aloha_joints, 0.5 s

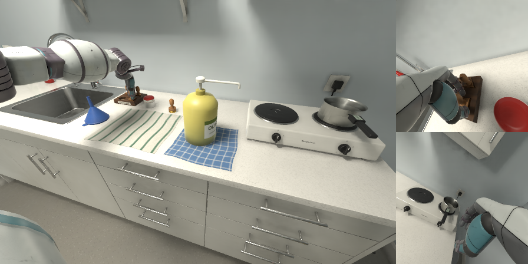R joints 138 65 -76 118 77 -78 45, 701 -257 1216, 17 3 -99, 97 16 17, 39, tips 21 28 153, 30 88 155, 6 88 154. L joints -27 108 46 65 71 -56 55, 753 873 964, -1 7 -100, -59 -81 -5, 31, tips 22 -32 153, 30 -83 155, 5 -85 154. Torso joints 367. Base. Head 34 36. Camera 229 48 1333, 68 45 -59, 55 -83 0
[-0.464, 1.890, 0.796, 1.140, 1.237, -0.979, 0.956, 0.26, 0.022, -0.032, 0.153, 0.030, -0.083, 0.155, 0.005, -0.085, 0.154, 2.400, 1.128, -1.320, 2.055, 1.338, -1.367, 0.788, 0.33, 0.021, 0.028, 0.153, 0.030, 0.088, 0.155, 0.006, 0.088, 0.154, 0.367, 0.000, 0.000, 0.000, 0.587, 0.626]

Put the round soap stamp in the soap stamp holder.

[-0.453, 1.889, 0.797, 1.140, 1.238, -0.989, 0.949, 0.36, 0.022, -0.026, 0.153, 0.030, -0.089, 0.155, 0.006, -0.090, 0.154, 2.400, 1.129, -1.320, 2.055, 1.338, -1.367, 0.787, 0.33, 0.021, 0.028, 0.153, 0.030, 0.088, 0.155, 0.006, 0.089, 0.154, 0.367, 0.000, 0.000, 0.000, 0.587, 0.626]
